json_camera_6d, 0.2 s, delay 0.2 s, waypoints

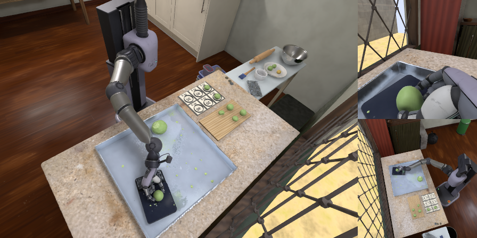R -88 311 752, 45 85 26, -72 52 -46, 23, tips 12 14 105, 12 63 105, 5 36 62, -8 34 55. Base. Camera 863, 10 -58 -81
{"arm": {"position": [-0.088, 0.311, 0.752], "rotation": [0.528, -0.024, -0.849, -0.719, 0.518, -0.463], "gripper": 0.023, "thumb": [0.012, 0.014, 0.105], "index": [0.012, 0.063, 0.105], "middle": [0.005, 0.036, 0.062], "ring": [-0.008, 0.034, 0.055]}, "base": [0.000, 0.000, 0.000]}

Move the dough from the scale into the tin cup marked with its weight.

{"arm": {"position": [-0.085, 0.290, 0.723], "rotation": [0.533, -0.033, -0.845, -0.712, 0.522, -0.470], "gripper": 0.006, "thumb": [0.012, 0.017, 0.105], "index": [0.013, 0.059, 0.104], "middle": [0.005, 0.036, 0.060], "ring": [-0.008, 0.034, 0.053]}, "base": [0.000, 0.000, 0.000]}
